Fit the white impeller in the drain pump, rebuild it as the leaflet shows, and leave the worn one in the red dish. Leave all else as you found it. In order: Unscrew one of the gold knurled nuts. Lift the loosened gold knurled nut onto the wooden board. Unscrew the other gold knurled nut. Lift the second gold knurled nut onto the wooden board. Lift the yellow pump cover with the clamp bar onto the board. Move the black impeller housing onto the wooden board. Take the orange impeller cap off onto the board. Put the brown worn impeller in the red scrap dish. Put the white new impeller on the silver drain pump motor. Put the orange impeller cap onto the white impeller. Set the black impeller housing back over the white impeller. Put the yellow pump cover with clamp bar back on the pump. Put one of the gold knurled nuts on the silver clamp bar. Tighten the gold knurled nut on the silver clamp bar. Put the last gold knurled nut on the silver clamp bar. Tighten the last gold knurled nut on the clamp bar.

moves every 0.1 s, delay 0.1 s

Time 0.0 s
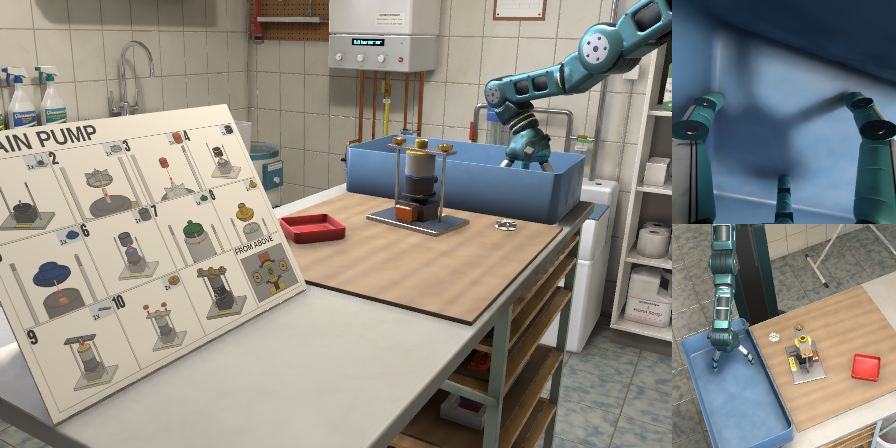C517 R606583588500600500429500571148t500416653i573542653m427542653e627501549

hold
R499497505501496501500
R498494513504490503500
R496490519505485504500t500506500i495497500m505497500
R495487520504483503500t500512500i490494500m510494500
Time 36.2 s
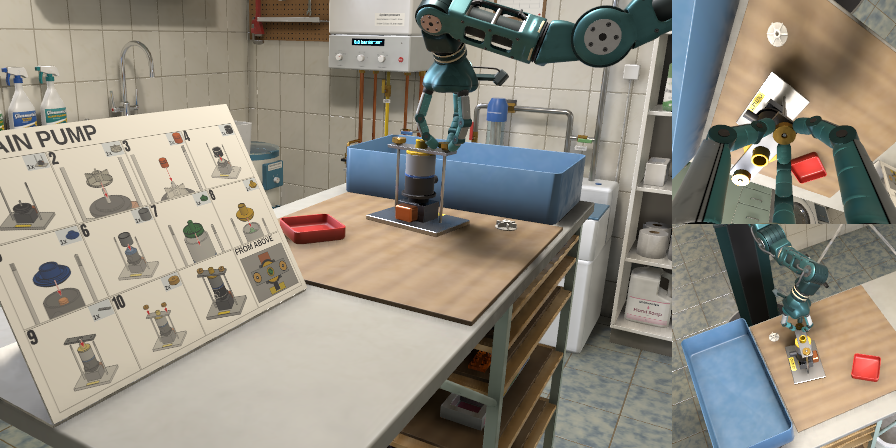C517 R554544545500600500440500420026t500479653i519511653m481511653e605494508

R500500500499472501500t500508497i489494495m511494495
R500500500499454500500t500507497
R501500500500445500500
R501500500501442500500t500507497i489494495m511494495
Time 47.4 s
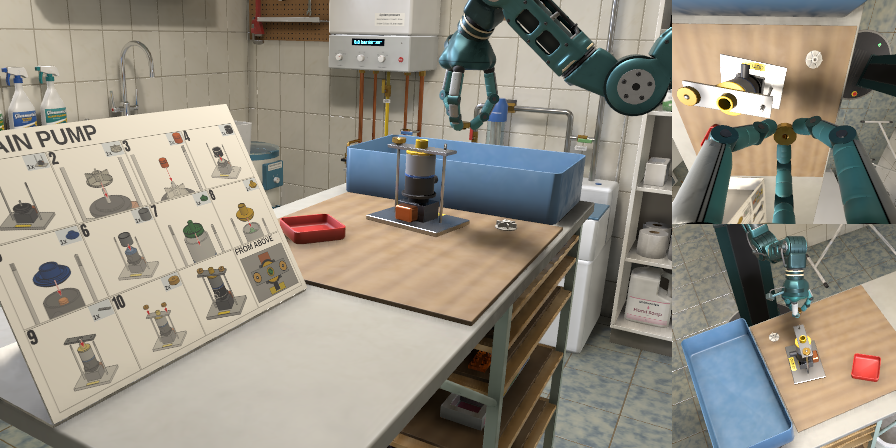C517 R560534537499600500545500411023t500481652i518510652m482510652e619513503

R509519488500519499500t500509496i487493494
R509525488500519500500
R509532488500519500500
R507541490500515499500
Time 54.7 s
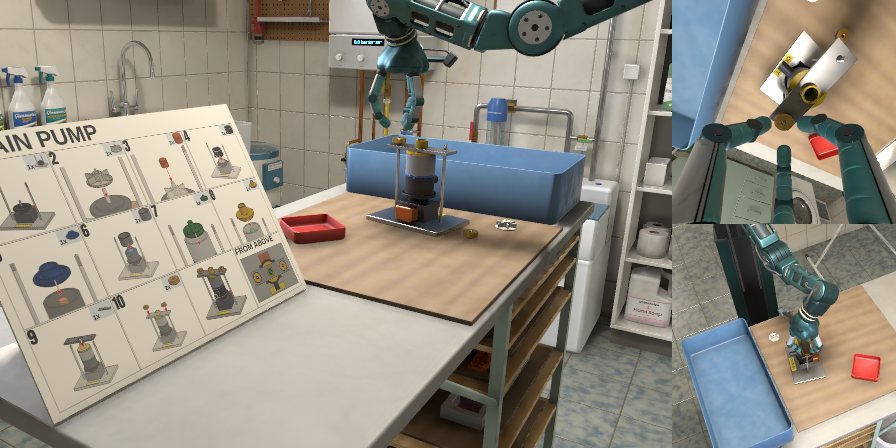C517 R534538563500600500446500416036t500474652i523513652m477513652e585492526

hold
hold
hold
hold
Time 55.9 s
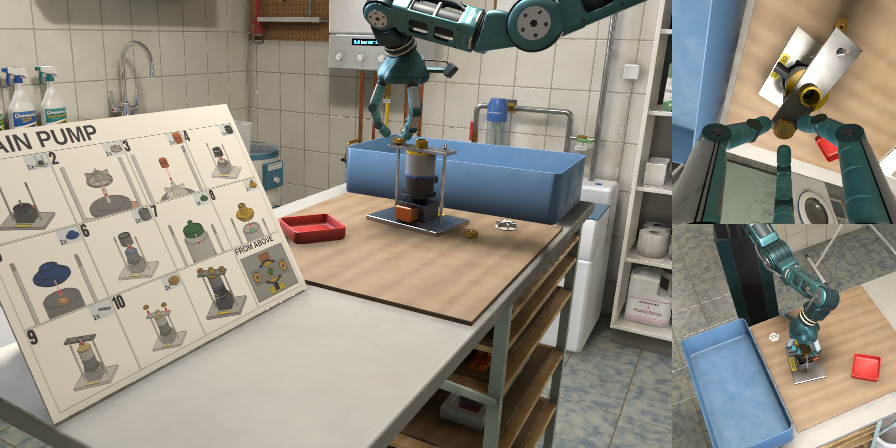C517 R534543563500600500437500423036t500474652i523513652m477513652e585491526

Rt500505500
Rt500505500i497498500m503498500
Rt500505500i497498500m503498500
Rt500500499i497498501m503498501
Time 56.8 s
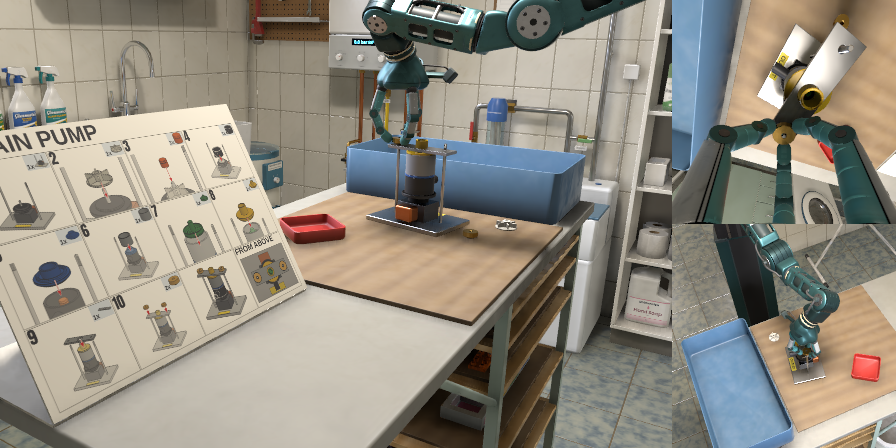C517 R534544563500600500435500424024t500480652i517510652m481511652e584490526

R499500500500480500500t500507497i492495496m509495496
R499500499500461500500t500508496i490494495m511494495
R500500499500449500500t500510496i488493494m512493495
R500500499500444500500t500512495i487493493m513493494
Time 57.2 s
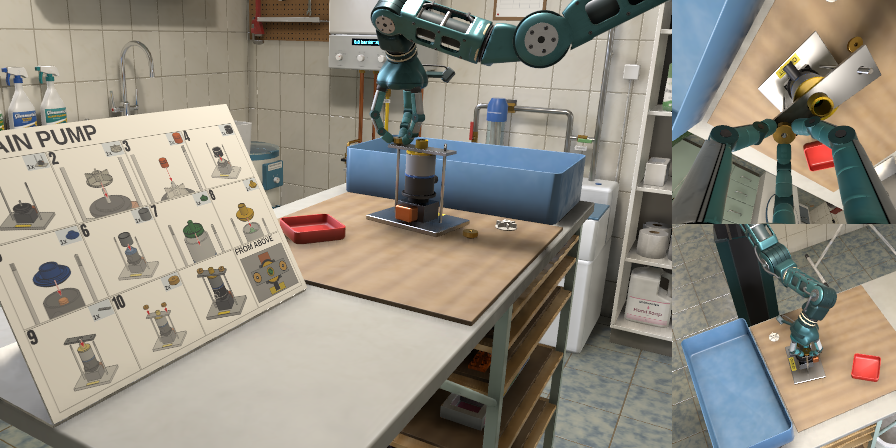C517 R534544563500600500467500405023t500481652i517510652m482510652e588497525

R500500499500442500500t500513494i486492492m514492493
R500500499500441501500t500514494m515492492
R501500499499443501500
R501500499500448501500t500510496i489494495m511494495
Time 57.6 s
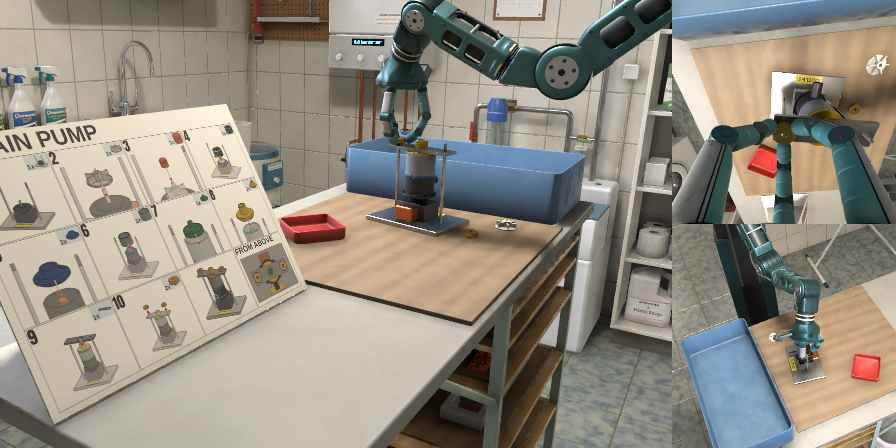C517 R534544563500600500548500412022t500481652i516509652m482510652e598510523

R501500499500466500500t500503499i496498499m504498499
R501500499499487500500t500499500i501500500m499500500
R501500499499515500500t500499500i501501500m499501500
R501500499499538500500t500499499i502501499m498501499
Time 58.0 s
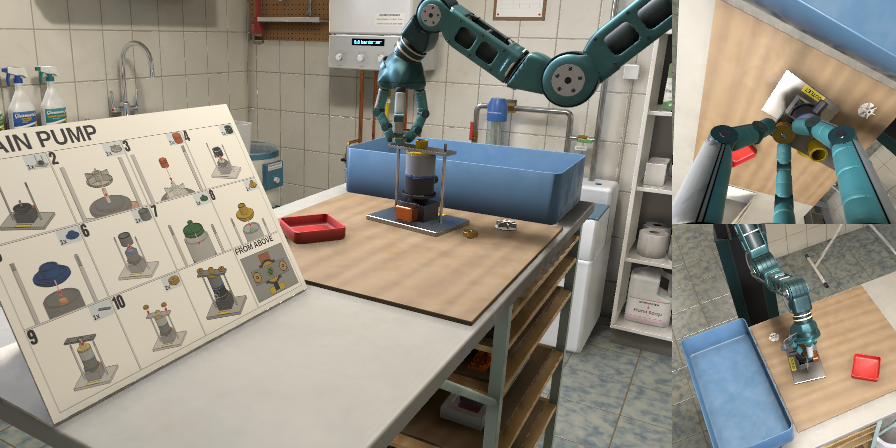C517 R534544563500600500577500436025t500479653i517510652m481511652e602513526

R500500499500551500500t500499499
R499500500500556500500t500498499i502501500m497501500
R499500500500558500500m499501500
R499500500500558500500i500500501m501500501
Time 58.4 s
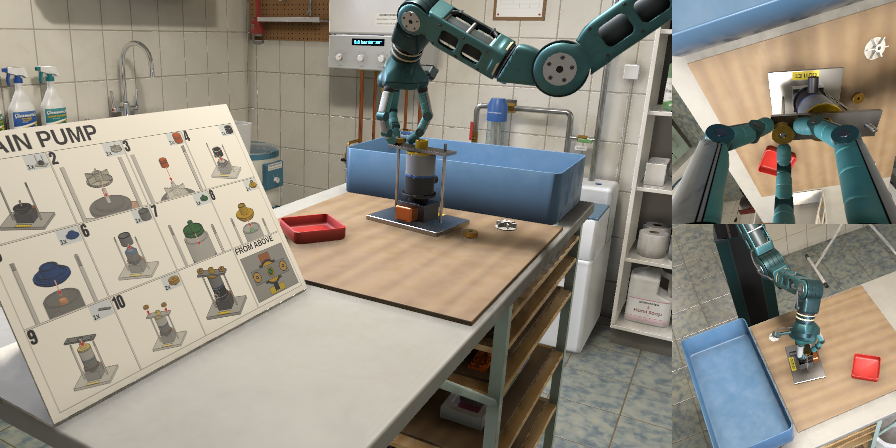C517 R534544563499600499514499401030t500477652i519511652m479512651e596508523

R500499500501557499500i497498501m502499501
R500499501501552499500m503498501
R500499501500534500500t500499500i496498500m504498500
R500499501500512500500i495497500m505497500
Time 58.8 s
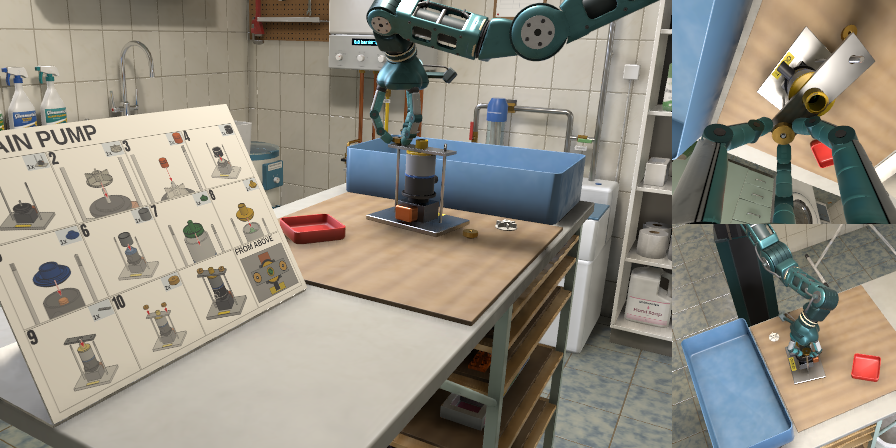C517 R534544563500600500441500419028t500476652i518510653m481511653e586494525

R500500500500484500500t500502499i496498498m503498498
R500500500500462500500t500507498i491495495m508495495
R501501500500449500500t500511496i485492491m513492492
R501500501500444500500t500511496i484490491m515491492
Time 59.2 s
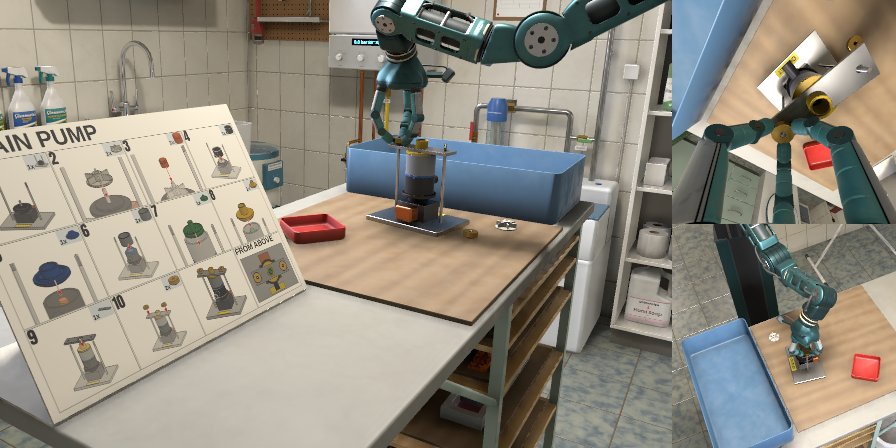C517 R533544562500600500467500406023t500478651i516509652m483510652e588497525

R501499501500441500500i484491491
R501499501500442501500
R501499501500444501500
R500499501500448501500t500507497i488493494m511494495
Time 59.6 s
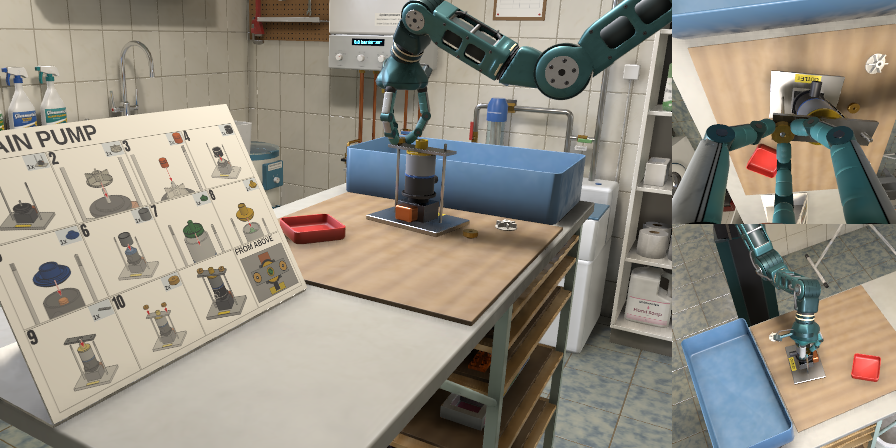C517 R534544563500600499547499412022t500479651i516509652m484509651e598510523

R500499501500465501500t500502499i496498498m504498498
R500499501500487501500t500499500i501500500m499500500
R500500500500515500500t500499500
R500500500500537500500t500498500i501501500m499501500
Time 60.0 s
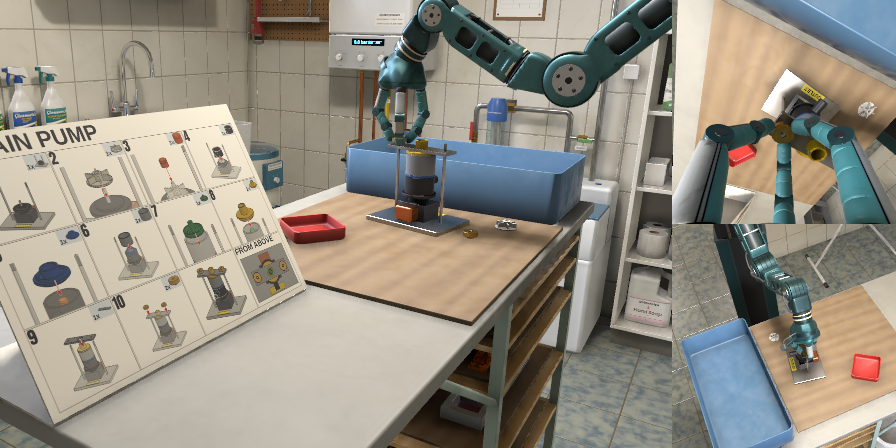C517 R534544563500600500577500436025t500478651i517510652m482510652e602513526

R499500500500551500500t500498500i502501500
R499500500500557500500
R499500500500558500500t500501500m500500499
R500500500500558500500t500500501i498499500m502499500
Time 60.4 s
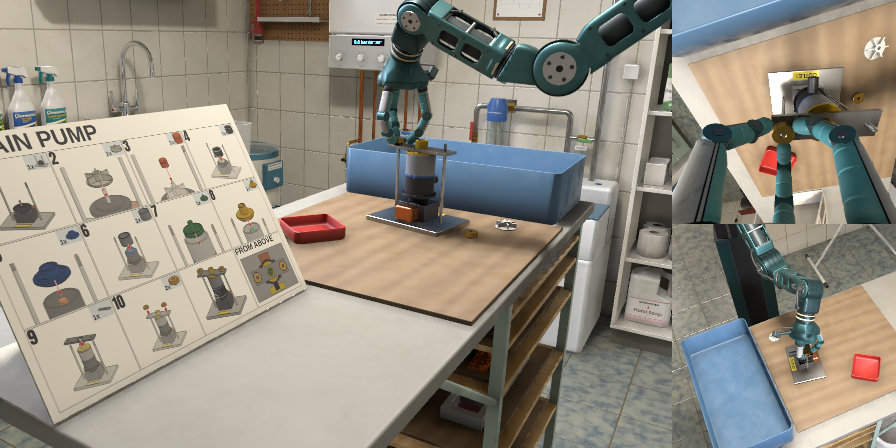C517 R534544563500600499514499401028t500476651i518511652m481511652e596508523

R500499500500557499500t500502501i496498500m503498500
R500499500501552499500t500503501i496498500m500500501
R500499501501534499500t500504500i499500500m499501500
R500500501500512500500t500505500
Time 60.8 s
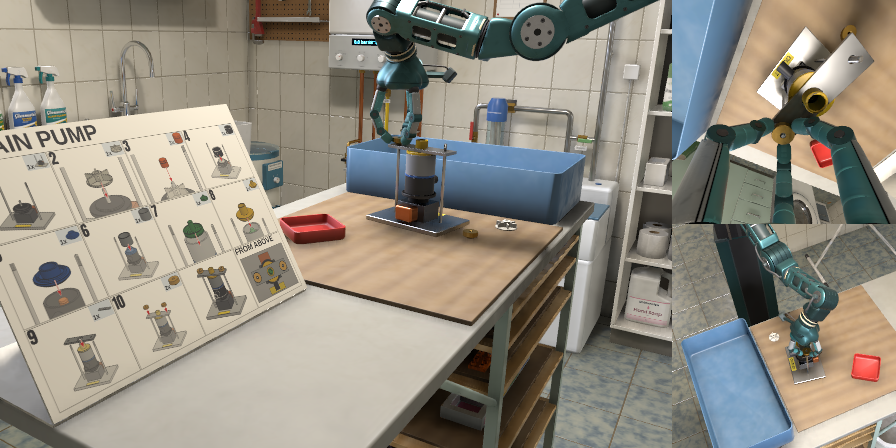C517 R534544563500600500441500419025t500478653i517510653m481511653e586494525

R500500500499485501500t500505500
R500500500500462500500t500502499i494496497m505497498
R500500499500449500500t500505497i489494495m509495496
R499500499500443500500t500509495i484491492m514492494
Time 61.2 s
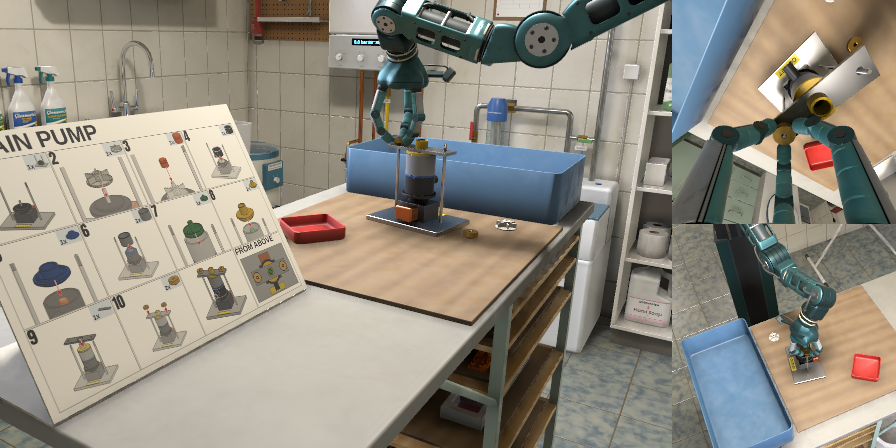C517 R534544563500600500467500405024t500480653i517510653m481511652e588497525

R500500500500442500500t500512494i483490491m516491492
R500500500500442501500t500513494m516491492
R500500500500443501500
R500499499500449501500t500509496i487493494m512493495
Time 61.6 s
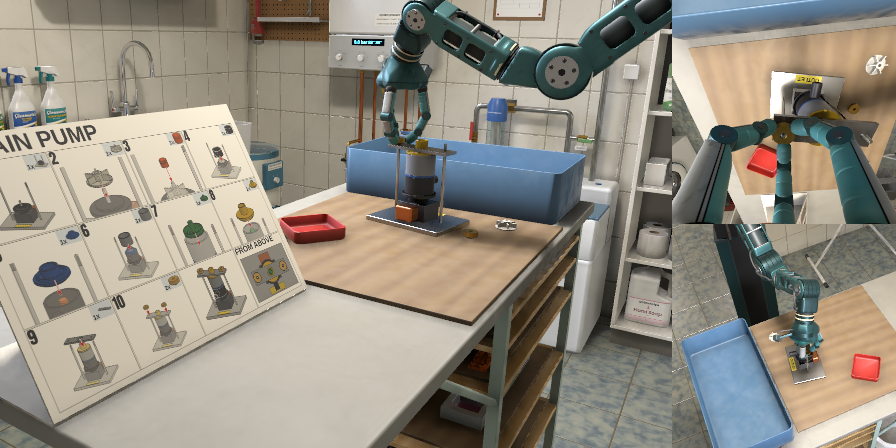C517 R534544563500600499548499412022t500481652i516509652m482510652e598510524

R500499499500466501500t500503499i495497498m504498499
R500500499500484500500t500499500i501500500m499500500
R500500499500495500500t500499500m499501500
Rt500498499i501501499m499501499
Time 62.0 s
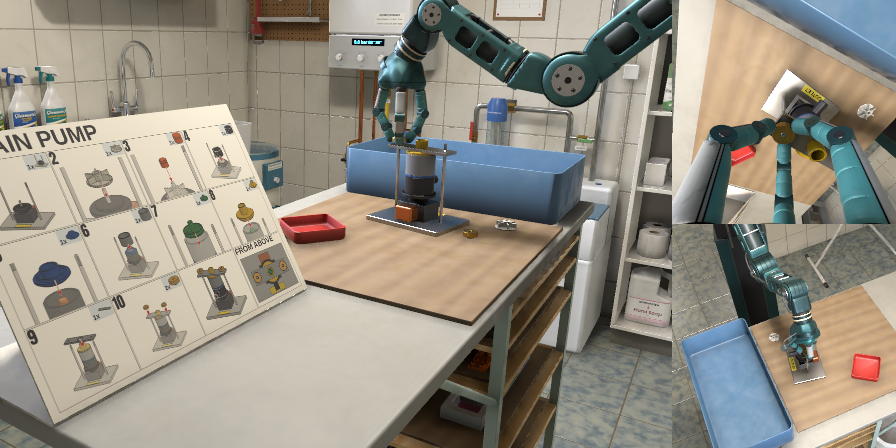C517 R534544563500600500580500439025t500479653i517510653m481511652e602513526

Rt500498499i501501499m498501499
Rt500497500i502501500m497502500
R500500500500504500500i502501500m499501500
R501500500500520500500i502501500
